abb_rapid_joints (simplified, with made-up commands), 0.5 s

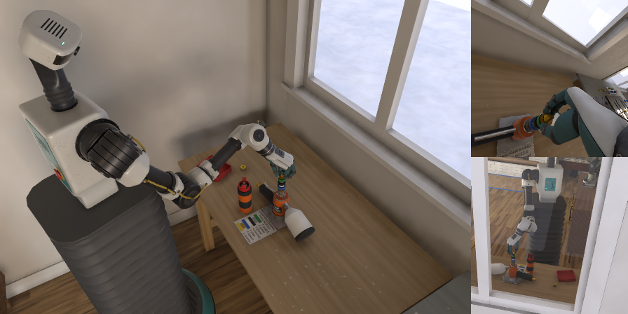R joints 27 -3 81 -31 -84 50, 551 -291 240, -1 0 -100, 61 -79 -1, 17, tips 16 30 124, 24 62 125, 6 62 126, -10 41 58, -21 40 52. Torso joints 454. Base. Camera -225 -913 1213, 49 56 -66, 72 -69 -5
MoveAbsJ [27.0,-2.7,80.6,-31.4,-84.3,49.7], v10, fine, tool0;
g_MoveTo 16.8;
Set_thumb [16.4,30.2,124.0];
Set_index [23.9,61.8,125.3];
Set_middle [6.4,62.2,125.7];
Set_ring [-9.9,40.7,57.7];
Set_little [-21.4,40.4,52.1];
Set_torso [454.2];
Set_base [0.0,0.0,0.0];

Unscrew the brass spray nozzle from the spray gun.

MoveAbsJ [22.9,13.8,92.1,21.1,-79.0,-11.2], v500, fine, tool0;
g_MoveTo 2.2;
Set_thumb [15.4,50.0,117.0];
Set_index [22.2,52.6,122.3];
Set_middle [5.8,50.8,120.9];
Set_ring [-10.0,42.0,56.3];
Set_little [-21.4,41.5,51.0];
Set_base [0.1,0.0,0.0];
